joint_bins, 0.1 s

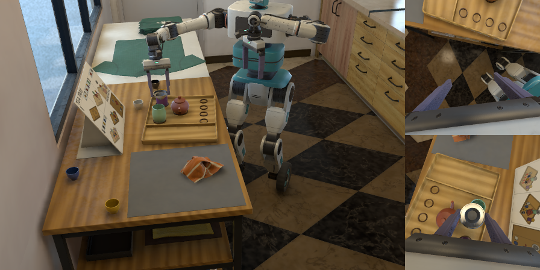R joints 83 40 -69 61 -97 83 -16, 655 -293 962, 27 21 -94, 59 -81 -1, 71. L joints 104 29 -82 106 106 -100 41, 395 91 1035, 0 0 -100, -62 -78 0, 128. Torso joints 343. Base. Camera 2206 705 1872, -76 -38 -53, -43 90 -3

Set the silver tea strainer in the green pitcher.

129 122 127 119 124 126 134 134 128 128 128 128 128 128 128 255 128 128 128 128
